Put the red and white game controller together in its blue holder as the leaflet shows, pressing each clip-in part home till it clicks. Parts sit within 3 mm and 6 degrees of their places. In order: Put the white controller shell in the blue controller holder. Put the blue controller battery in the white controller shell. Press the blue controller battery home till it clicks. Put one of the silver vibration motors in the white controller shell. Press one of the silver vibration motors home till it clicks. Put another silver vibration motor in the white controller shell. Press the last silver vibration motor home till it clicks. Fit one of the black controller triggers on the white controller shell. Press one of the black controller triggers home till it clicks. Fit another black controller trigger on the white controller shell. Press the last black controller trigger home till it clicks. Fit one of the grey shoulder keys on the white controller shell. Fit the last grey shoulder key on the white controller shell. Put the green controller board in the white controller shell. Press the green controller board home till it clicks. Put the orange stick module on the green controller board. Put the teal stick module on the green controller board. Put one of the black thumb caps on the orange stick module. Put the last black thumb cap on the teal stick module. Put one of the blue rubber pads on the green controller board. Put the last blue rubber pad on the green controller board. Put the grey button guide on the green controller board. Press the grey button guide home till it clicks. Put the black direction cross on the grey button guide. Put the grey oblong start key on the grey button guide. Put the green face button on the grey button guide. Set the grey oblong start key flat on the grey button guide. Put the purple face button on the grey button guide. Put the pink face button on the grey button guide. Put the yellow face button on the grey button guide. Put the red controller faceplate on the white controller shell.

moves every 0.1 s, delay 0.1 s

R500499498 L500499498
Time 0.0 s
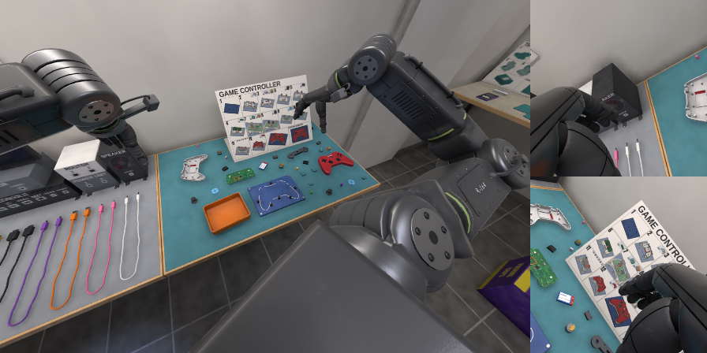C550 R530577363500600500431500573081t513490603i518589604m503589605r489590602l476588586e600566306 L422574328500600500568500427080t513510603i518411604m503410605r489410602l476412586e401529244 E457550

B501500497
B502499490
B505498480
B507497470
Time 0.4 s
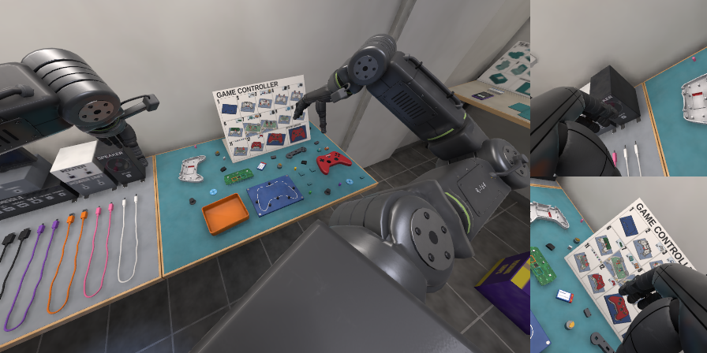C550 R530577363500600500431500573081t513490603i518589604m503589605r489590602l476588586e600566307 L422574329500600500568500427080t513510603i518411604m503410605r489410602l476412586e401529245 E457550

B509495461
B511494453
B514493445
B515493437
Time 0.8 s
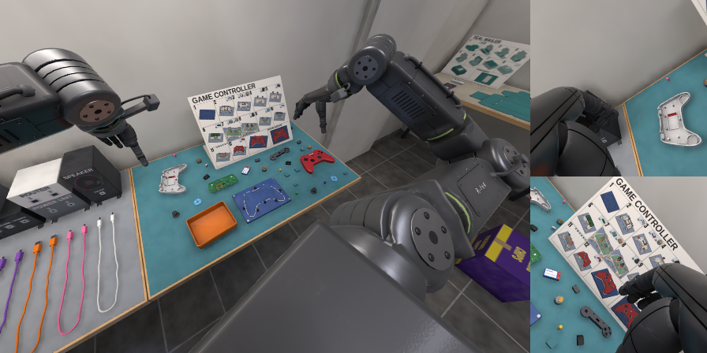C550 R530577363500600500431500573081t513490603i518589604m503589605r489590602l476588586e600566306 L422574329500600500568500427080t513510603i518411604m503410605r489410602l476412586e401529244 E457550

B516492431
B517491427
B518491424
B519490421
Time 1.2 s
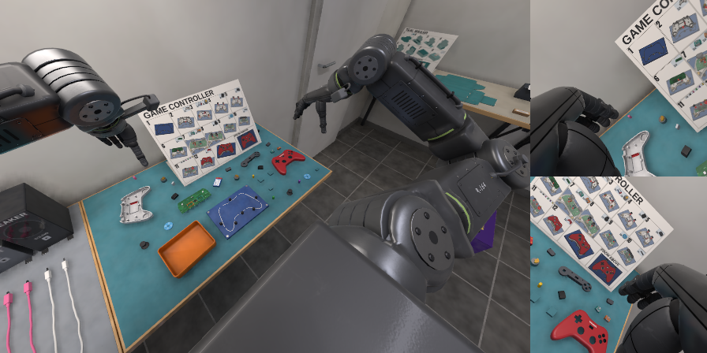C550 R530577363500600500431500573081t513490603i518589604m503589605r489590602l476588586e598566308 L422574328500600500568500427080t513510603i518411604m503410605r489410602l476412586e401529240 E457550

B519490420
B519490420
B518490421
B518491424
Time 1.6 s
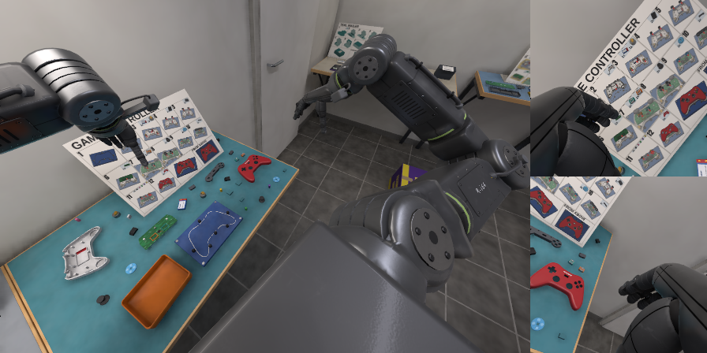C550 R530577362500600500431500573081t513490603i518589604m503589605r489590602l476588586e600566306 L422574328500600500568500427080t513510603i518411604m503410605r489410602l476412586e401529244 E457550

B517492429
B516492434
B514493440
B512494447
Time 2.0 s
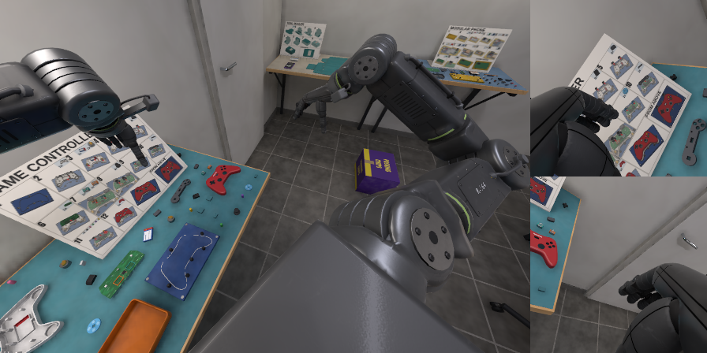C550 R530577362500600500431500573081t513490603i518589604m503589605r489590602l476588586e599566307 L422574328500600500568500427080t513510603i518411604m503410605r489410602l476412586e401529241 E457550

B510495456
B509496465
B507497474
B504498483
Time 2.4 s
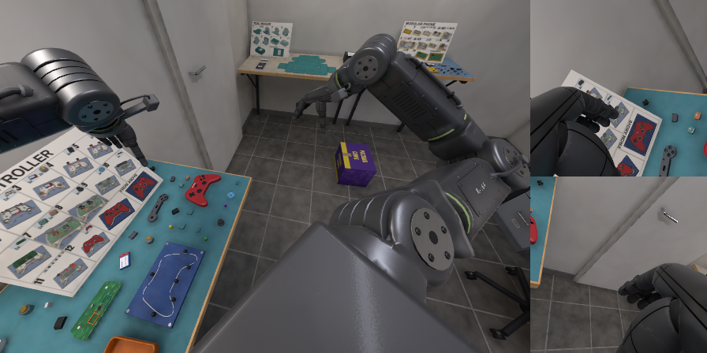C550 R530577362500600500431500573081t513490603i518589604m503589605r489590602l476588586e600566306 L422574328500600500568500427080t513510603i518411604m503410605r489410602l476412586e400529244 E457550

hold
hold
hold
hold
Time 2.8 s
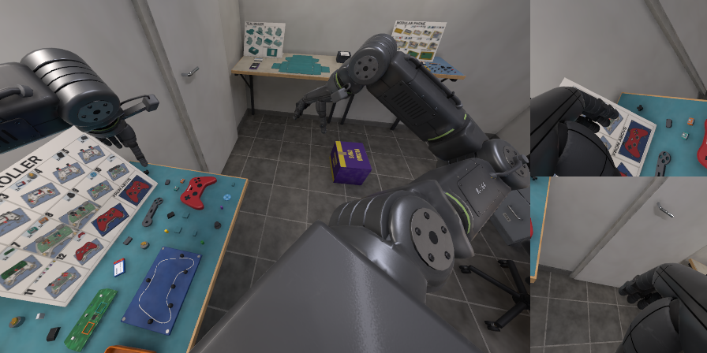C550 R530577362500600500431500573081t513490603i518589604m503589605r489590602l476588586e600566306 L422574328500600500568500427080t513510603i518411604m503410605r489410602l476412586e401529244 E457550

hold
hold
hold
hold
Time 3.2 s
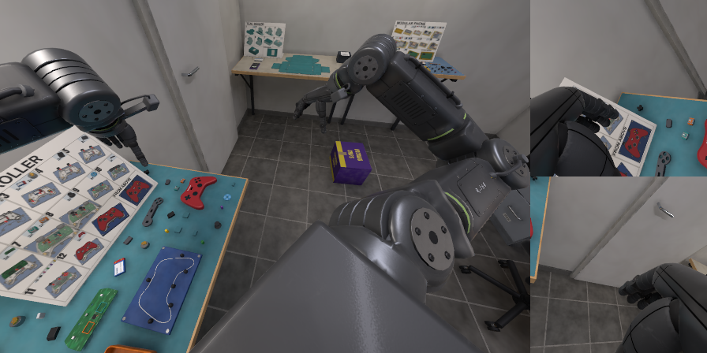C550 R530577362500600500431500573081t513490603i518589604m503589605r489590602l476588586e600566306 L422574328500600500568500427080t513510603i518411604m503410605r489410602l476412586e401529244 E457550

E502500
E515502
E540505
E573509
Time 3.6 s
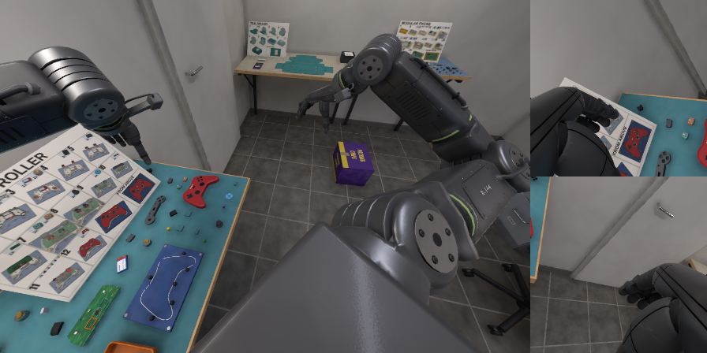C550 R538577360500600500436500577081t513490603i518589604m503589605r489590602l476588586e604566300 L428574333500600500564500423080t513510603i518411604m503410605r489410602l476412586e402529250 E460550

E604513
E629516
E645518
E649518
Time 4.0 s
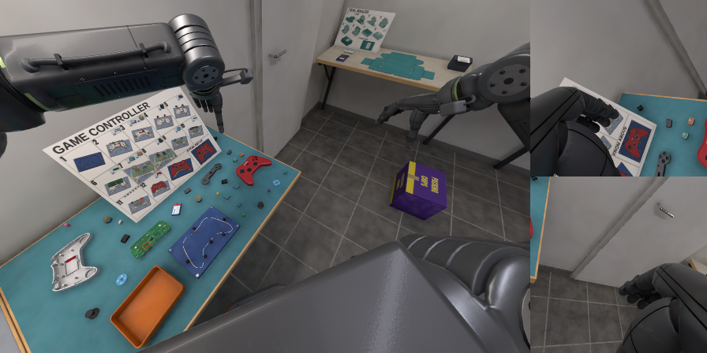C554 R596575326500600500481500598081t513490603i518589604m503589605r489590602l476588586e624565241 L486573354500600500519500402080t513510603i518411604m503410605r489410602l476412586e423528295 E489554

E643518
E625516
E599512
E565508
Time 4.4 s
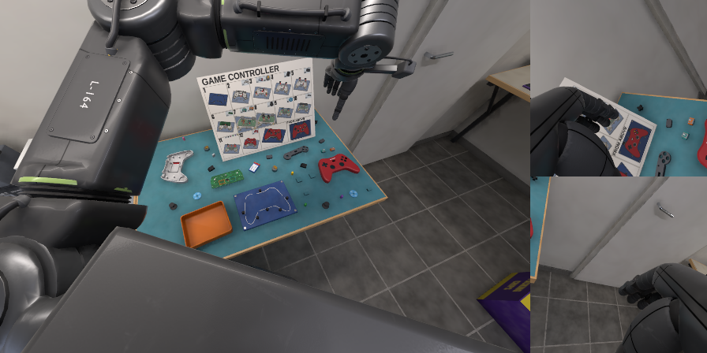C558 R631574259500600500537500593081t513490603i518589604m503589605r489590602l476588586e609564172 L554571342500600500463500407080t513510603i518411604m503410605r489410602l476412586e469527326 E522558

hold
hold
hold
hold
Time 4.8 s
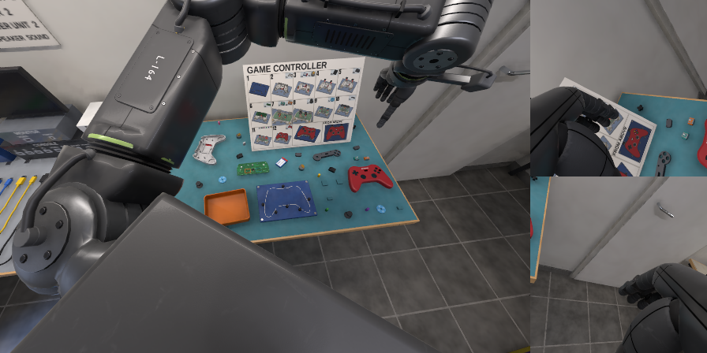C559 R633574243500600500548500588081t513490603i518589604m503589605r489590602l476588586e601563159 L567571335500600500452500412080t513510603i518411604m503410605r489410602l476412586e480526329 E529559

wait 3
Lm500501500
Li498500500m500516499r500509501l500502501
Li496500500m500537488r500536496l502520506
Li496500500m501547468r502554473l505545497
Li497500500m502535463r502544457l506551473
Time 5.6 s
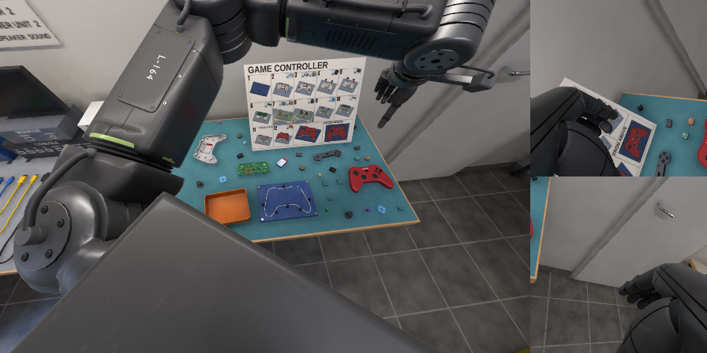C559 R633574243500600500548500588081t513490603i518589604m503589605r489590602l476588586e601563159 L567571335500600500452500412073t513510603i515411604m503438599r489434602l477425591e480526329 E529559

Lr502520462l504533460
hold
Lm500501494l500500488
Lr500499496l500499496
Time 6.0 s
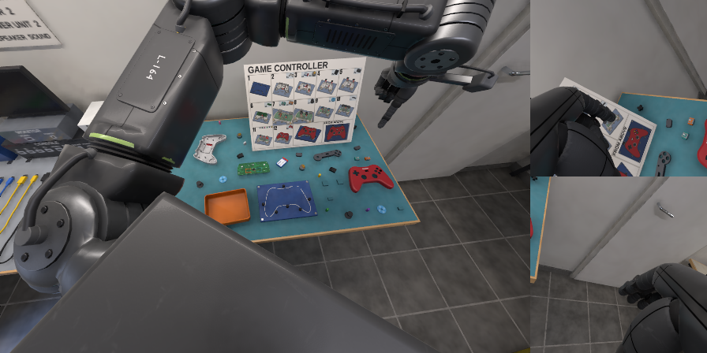C559 R633574243500600500548500588081t513490603i518589604m503589605r489590602l476588586e601563159 L567571335500600500452500412060t513511603i513411604m505463566r491467559l482468553e480526329 E529559

L495500500500501500500t500498501i500501501m500500497e497497500
L489502502500503500500t500489503i500510503m500500498r500500497l501500498e490492501
L476504505500506500500t500498501i500502501m500500499r500500499l500500499e475496507
L462508508500510500500t500492502i500507502e459505514
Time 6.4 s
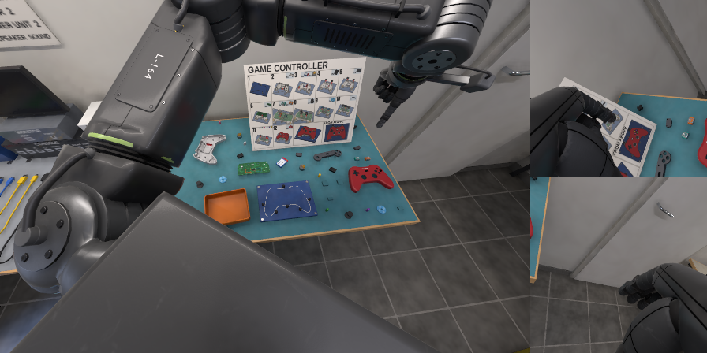C559 R633574243500600500548500588081t513490603i518589604m503589605r489590602l476588586e601563159 L565572335500600500450500413052t513505605i513417606m505463562r491466556l482467550e477525330 E529559

L446511512500514500500t500481502i500519502m500500498r500500498l500500498e440512518
L434515515500517500500t500494501i500506501m500500499r500500499l501500500e427515516
L426516517500519500500t500489501i500510501m500500498r500500498l501500498
L423517517499520500500t500513498i500486498m500500502r500500501l500500501
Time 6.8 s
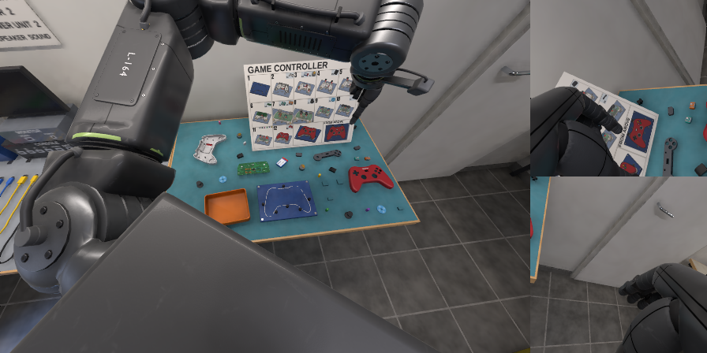C559 R633574243500600500548500588081t513490603i518589604m503589605r489590602l476588586e601563159 L549575340500600501437501422036t513494607i513428608m505463561r492466554l482467549e454529335 E529559

L422517517499521500500
L422518518499521501500m500500502
L422518518500521501500e416526477
L422518518500521501500e421524469
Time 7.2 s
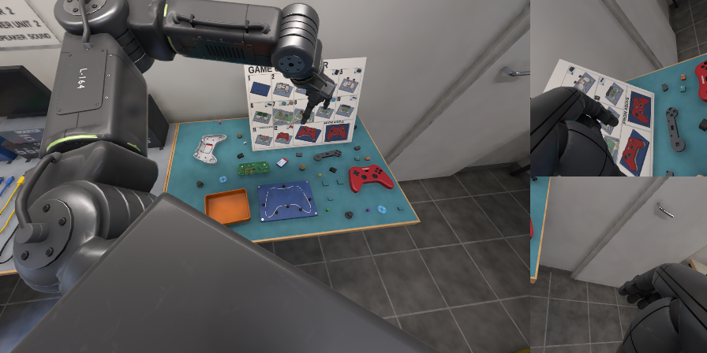C559 R633574243499600500548500588081t513490603i518589604m503589605r489590602l476588586e602563159 L524581345500600500421500439052t513505605i513416606m505464563r492466555l482467550e426538332 E529559

L421518518500521500500
L422518518499521500500
L422518518499521500500
L422517518500521500500
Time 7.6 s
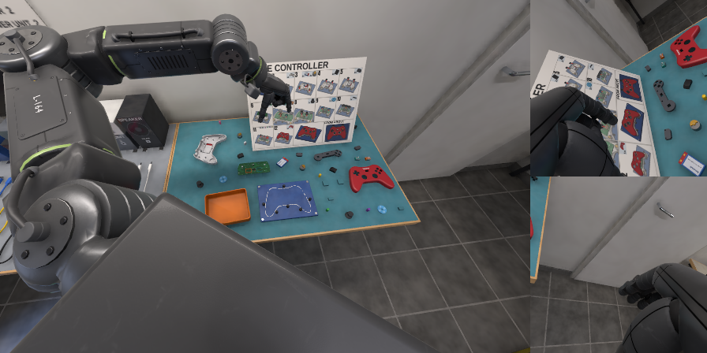C559 R633574243500600500548500588081t513490603i518589604m503589605r489590602l476588586e602563159 L499587351500600500408500460053t513506605i513416605m505464563r492466555l482467550e403547319 E529559

L422517518500521500500
L422517518500521500500
L422518518500521500500
L422518518500521501500
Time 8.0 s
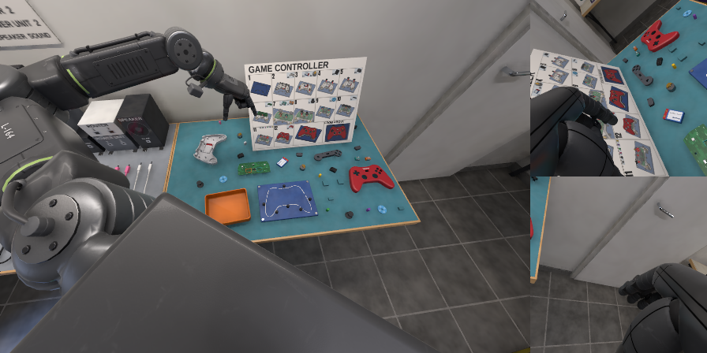C559 R634574243500600500548500588081t513490603i518589604m503589605r489590602l476588586e602563159 L474593358501600500402500482053t513506605i513416605m505464563r492466555l482467550e392552308 E529559

L423520518500521501500
L425525518500520501500
L434537515500518500500
L446552512500515500500
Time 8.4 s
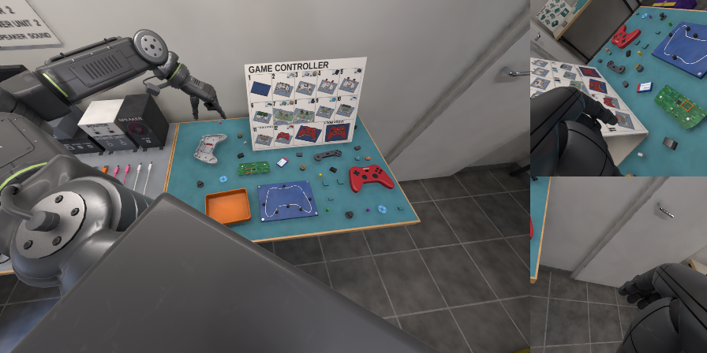C559 R634574243500600500548500588081t513490603i518589604m503589605r489590602l476588586e602563159 L449600364500600500400500505053t513506605i513416605m505464563r492466555l482467550e390553304 E529559

L463563508500510501500
L479568504
L491563501
L497554499501501501500e511506515
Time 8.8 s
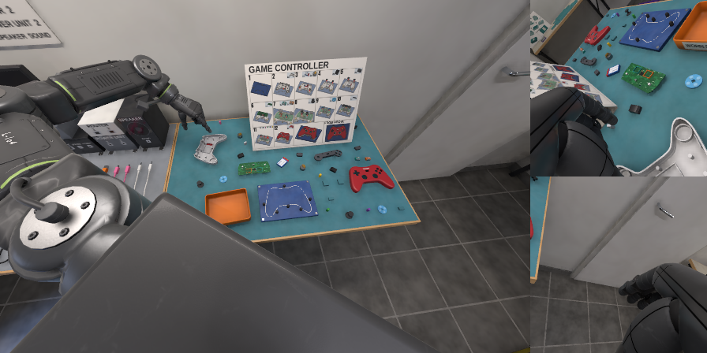C559 R634574243500600500548500588081t513490603i518589604m503589605r489590602l476588586e602563159 L437621366501600499401501517053t513506605i513416605m505464563r492466555l482467550e393555308 E529559

L498540499e509504512
L499528499e507502509
L499516499
hold
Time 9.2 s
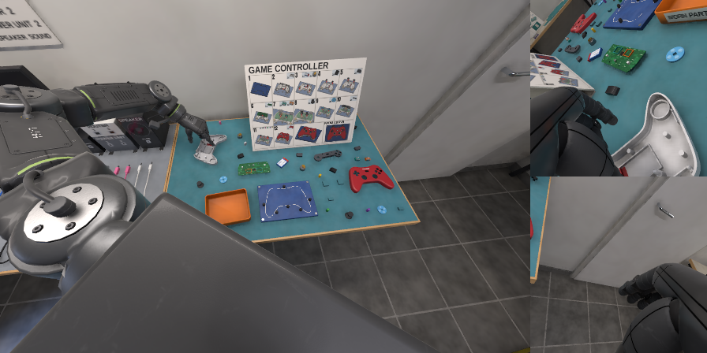C559 R633574243500600500548500588081t513490603i518589604m503589605r489590602l476588586e602563159 L437634366500600500401500517053t513506605i513416605m505464563r492466555l482467550e395557311 E529559

hold
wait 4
L500499499
hold
hold
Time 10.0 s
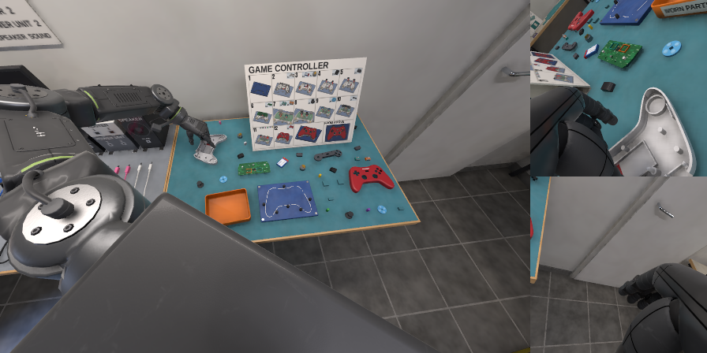C559 R634574243500600500548500588081t513490603i518589604m503589605r489590602l476588586e602563159 L437635366500600500401500517053t513506605i513416605m505464563r492466555l482467550e395557311 E529559

L500503499
L501508500
L501513500
L501515500
L500514499
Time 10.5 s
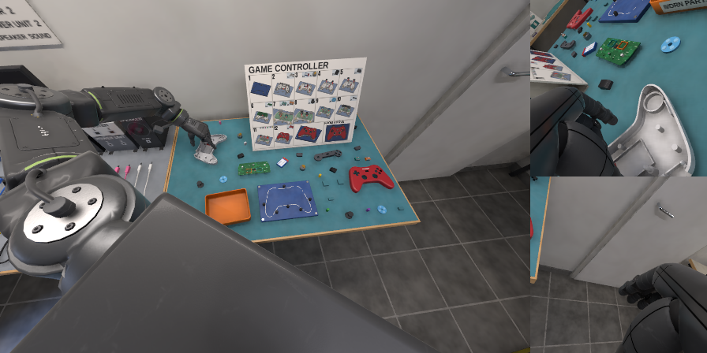C559 R634574243500600500548500588081t513490603i518589604m503589605r489590602l476588586e602563159 L437639367500600500401500517053t513506605i513416605m505464563r492466555l482467550e397558313 E529559

L499510499
hold
L500502499
hold
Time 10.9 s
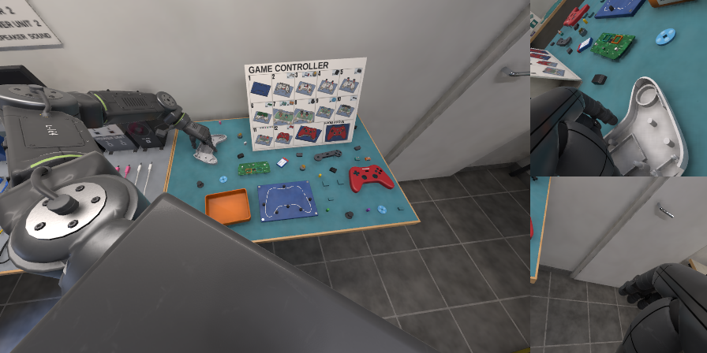C559 R634574243500600500548500588081t513490603i518589604m503589605r489590602l476588586e602563159 L437642367500600500401500517053t513506605i513416605m505464563r492466555l482467550e398559314 E529559

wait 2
Lt500498500i500502500
Lt500496500i500504500
L499500500t500496500i500504500
Lt500496500i500504500
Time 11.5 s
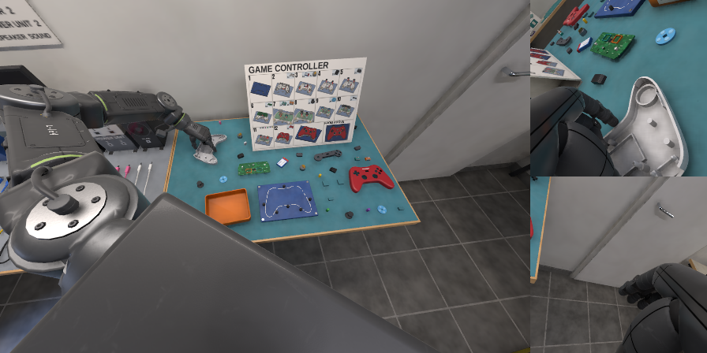C559 R634574243500600500548500588081t513490603i518589604m503589605r489590602l476588586e602563159 L437642367500600500401500517048t513502605i513420606m505464563r492466555l482467550e398559314 E529559

Lt500496500i500504500
Lt500496500i500504500
Lt500497500i500504500
hold
Lt500488500i500512500m500500498r500500498l500500499
Lt501478499i501521499m500500497l501500498
Lt501475498i501524498r500500497
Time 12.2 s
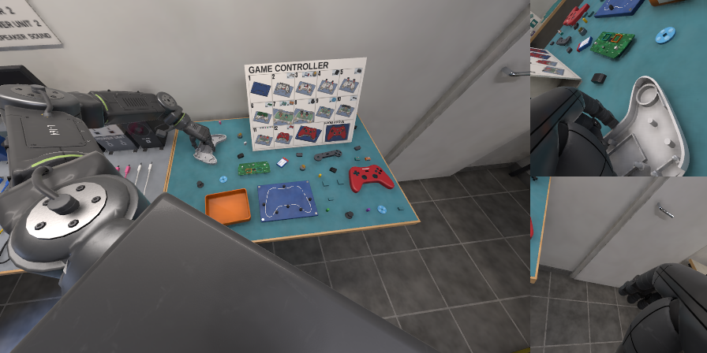C559 R634574243500600500548500588081t513490603i518589604m503589605r489590602l476588586e602563159 L437642367500600500401500517041t513498605i513425605m505463562r492466554l482467549e398559314 E529559

L500500499t502474497i502526497m500500497l501499498
Lt501474498r500500498l501500498
Lt501475498m500500497r500500498l500500498
L500500499r500500498l500500498
L500501499
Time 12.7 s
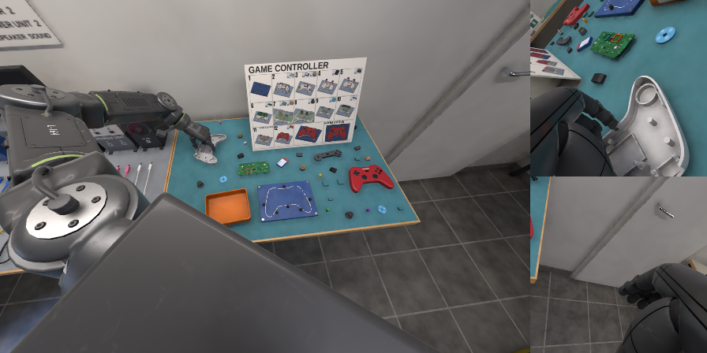C559 R634574243500600500548500588081t513490603i518589604m503589605r489590602l476588586e602563159 L437642367500600500401500517040t513497605i513425605m505463556r492466550l482467545e398559314 E529559

Lm500500498r500500498l500500498
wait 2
L500497499m500500498r500499499l500499499
L500492499
L504481496500502500500
L511471491500505500500m500499499r500499499l500499499
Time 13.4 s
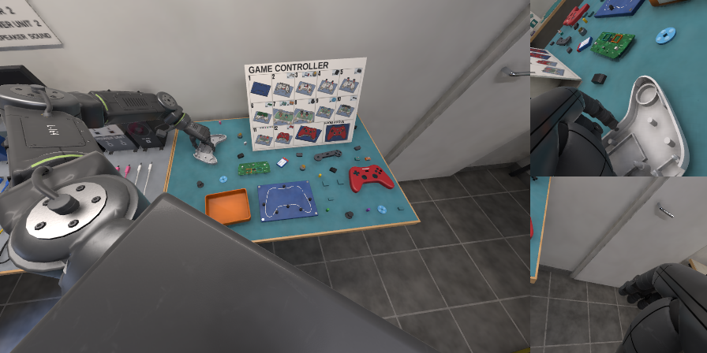C559 R634574243500600500548500588081t513490603i518589604m503589605r489590602l476588586e602563159 L437641367500600500401500517040t513497605i513425605m505463554r492466548l482466544e397558313 E529559

L526468481500513500500
L540471471500520500500
L552479463500526500500
L558485459500528499500r499499499e509495513
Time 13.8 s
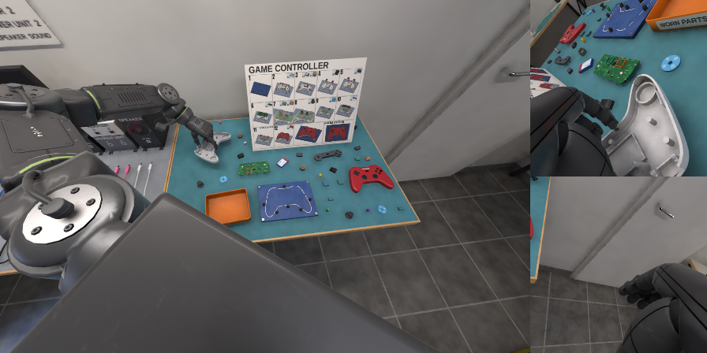C559 R634574243500600500548500588081t513490603i518589604m503589605r489590602l476588586e602563159 L446631361500600500405499532041t513497605i513425605m505462553r492465548l482465543e396556312 E529559

L561489456499530499500
L561491455499530500500
L562493454499531500500
L562494454500531500500
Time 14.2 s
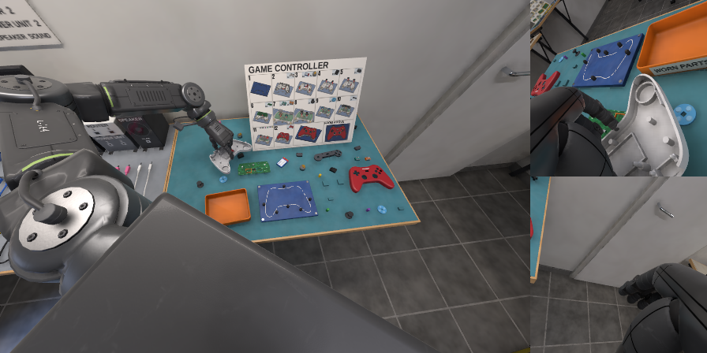C559 R634574243500600500548500588081t513490603i518589604m503589605r489590602l476588586e602563159 L466628347499600500421499561041t513497605i513425605m505462553r491464547l482465543e402555318 E529559

L562496453499531499500e542498533
L562497454499530499500e549497534
L562498454499530499500e557497534
L561499455500530499500
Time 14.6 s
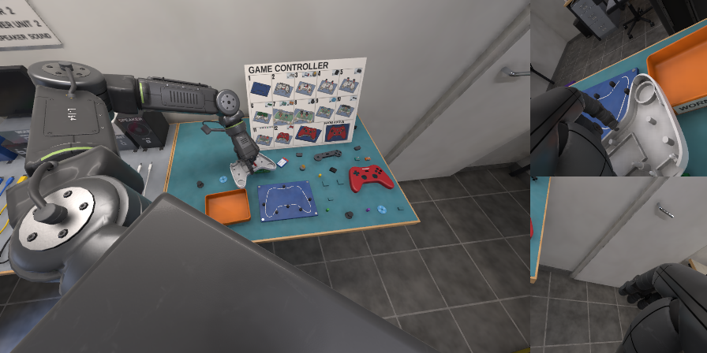C559 R633574243500600500548500588081t513490603i518589604m503589605r489590602l476588586e602563159 L487627332499600500447499585041t513497605i513425605m505462553r491464547l482465543e417554329 E529559

L558501457500529499500
L553503460500526499500
L543508467499521499500
L533513474499516499500e547510509
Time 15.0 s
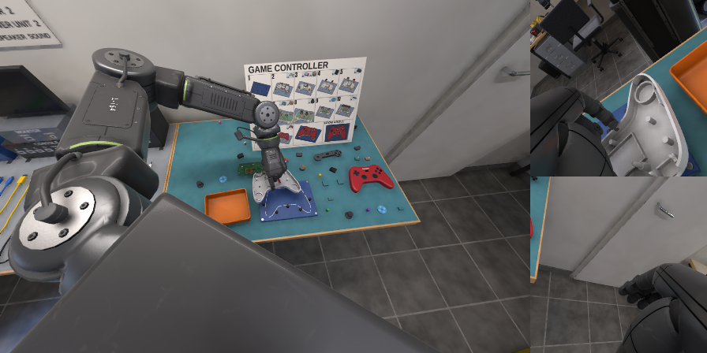C559 R633574243500600500548500588081t513490603i518589604m503589605r489590602l476588586e602563159 L507628317499600500479499598041t512497605i513425605m505462553r491464547l482465543e437556337 E529559

L520515483500511499500e534508505
L510514491
L503510496
hold
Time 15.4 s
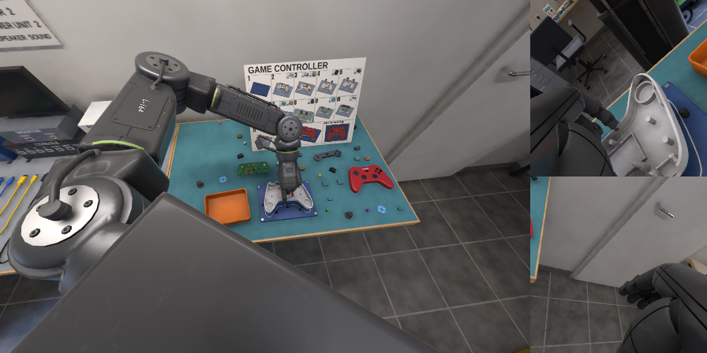C559 R633574243500600500548500588081t513490603i518589604m503589605r489590602l476588586e601563159 L512632313500600500488500599041t513497605i513425605m505462553r491464547l482465543e445558338 E529559

hold
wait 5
L498500500
Lt502474497
hold
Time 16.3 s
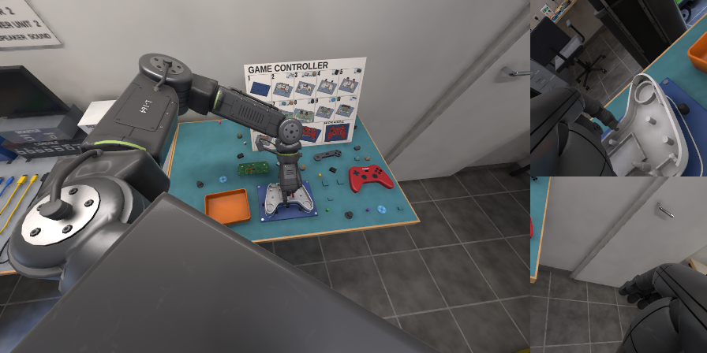C559 R633574243500600500548500588081t513490603i518589604m503589605r489590602l476588586e602563159 L513633313500600500488500599040t513497605i513425605m505462553r491464547l482465543e446559338 E529559

hold
L498500500500500498500
L498501501500500494500
L498503502500500493500
L498505501
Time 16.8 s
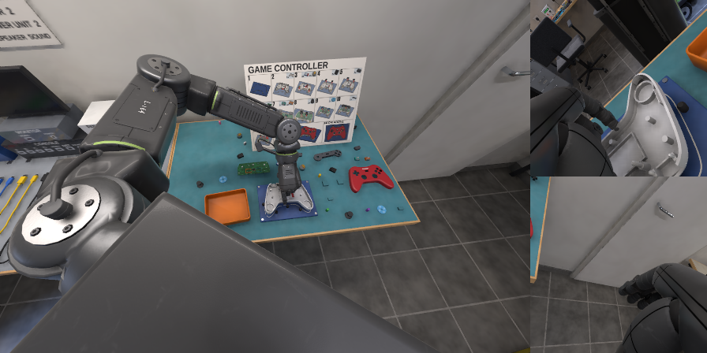C559 R633574243500600500548500588081t513490603i518589604m503589605r489590602l476588586e602563159 L512634314505600500488500599040t513497604i513425605m505462553r491464547l482465543e443560338 E529559

L498506500
L499506500
L499506500
L499506499
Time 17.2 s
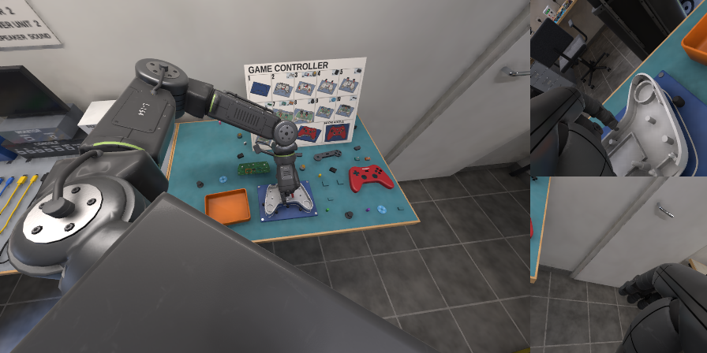C559 R633574243500600500548500588081t513490603i518589604m503589605r489590602l476588586e602563159 L512636314507600500488500599040t513497604i513425605m505462553r491464547l482465543e443561338 E529559

L499506499
L498506499
L498506500
L499506500
